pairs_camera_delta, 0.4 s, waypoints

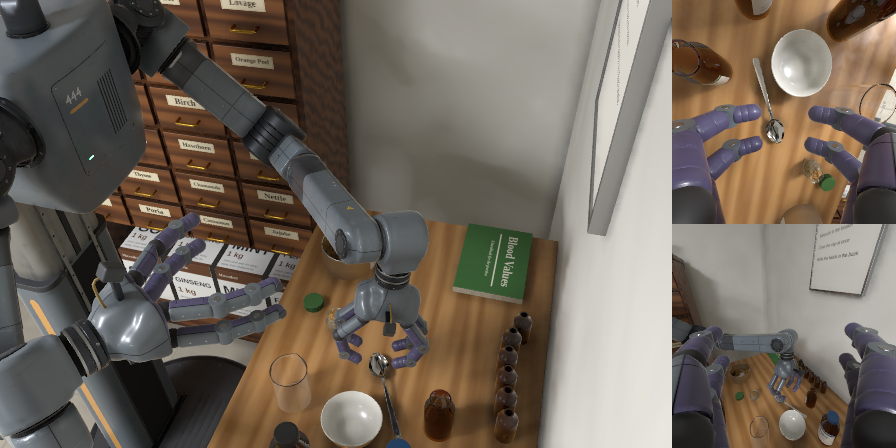R -135 53 814, 74 -44 50, 67 43 -61, 151, tips 22 -87 176, 22 87 176, -22 87 176, -22 -87 176. L 74 240 1178, -11 83 55, -99 -12 -1, 53, tips 22 36 159, 22 -36 159, -22 -36 159, -22 36 159. Camera 1094, -6 -73 -68

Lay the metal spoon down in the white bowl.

R: position x=+0 y=+0 z=+0 | L: position x=+12 y=+23 z=+63 rotation rx=+9.3 ry=-4.8 rz=-15.6 grip=+1 thumb thumb_x=+0 thumb_y=+0 thumb_z=+0 index index_x=+0 index_y=+0 index_z=+0 middle middle_x=+0 middle_y=+0 middle_z=+0
